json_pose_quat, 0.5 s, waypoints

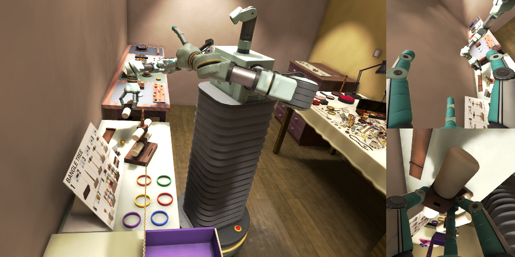R 481 -359 217, 9 27 -96, -89 46 5, 27, tips 0 -53 146, 6 4 146, -5 4 146. L 445 119 668, 1 -100 -7, -92 2 -40, 142, tips 0 82 147, 71 -41 147, -71 -41 147. Base. Camera 852 983 890, -45 -74 -49, -88 46 11
{"right": {"position": [0.481, -0.359, 0.217], "rotation": [0.109, -0.511, 0.848, 0.094], "gripper": 0.027, "thumb": [0.000, -0.053, 0.146], "index": [0.006, 0.004, 0.146], "middle": [-0.005, 0.004, 0.146]}, "left": {"position": [0.445, 0.119, 0.668], "rotation": [0.371, 0.405, -0.609, 0.573], "gripper": 0.142, "thumb": [0.000, 0.082, 0.147], "index": [0.071, -0.041, 0.147], "middle": [-0.071, -0.041, 0.147]}, "base": [0.000, 0.000, 0.000]}

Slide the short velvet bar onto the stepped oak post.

{"right": {"position": [0.453, -0.243, 0.357], "rotation": [0.100, -0.486, 0.863, 0.093], "gripper": 0.032, "thumb": [0.000, -0.028, 0.143], "index": [-0.018, -0.011, 0.126], "middle": [0.020, -0.011, 0.126]}, "left": {"rotation": [0.371, 0.404, -0.608, 0.573]}}
